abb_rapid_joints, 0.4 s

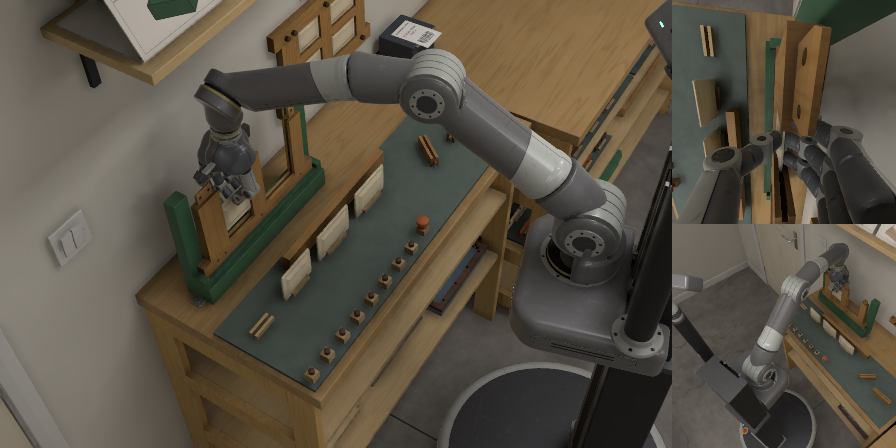R joints 0 45 6 63 -29 80 -2, 773 24 197, 9 -2 -100, 96 -26 10, 0, tips 0 -14 175, 30 10 178, 0 9 178, -30 9 178. Torso joints 778. Base. Camera 113 1133 1505, 24 -62 -75, -95 -31 -5
MoveAbsJ [0.4,44.9,5.6,62.5,-28.9,80.0,-2.3], vmax, fine, tool0;
g_MoveTo 0.0;
Set_thumb [0.0,-13.7,175.4];
Set_index [30.3,9.9,177.7];
Set_middle [0.0,9.2,178.1];
Set_ring [-30.3,8.7,178.0];
Set_torso [778.4];
Set_base [0.0,0.0,0.0];

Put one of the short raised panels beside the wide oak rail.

MoveAbsJ [0.5,45.9,5.7,65.1,-27.5,75.3,-0.2], vmax, fine, tool0;
Set_thumb [0.0,7.3,164.8];
Set_index [30.3,0.7,173.5];
Set_middle [0.0,-2.4,173.4];
Set_ring [-30.3,-2.5,173.3];
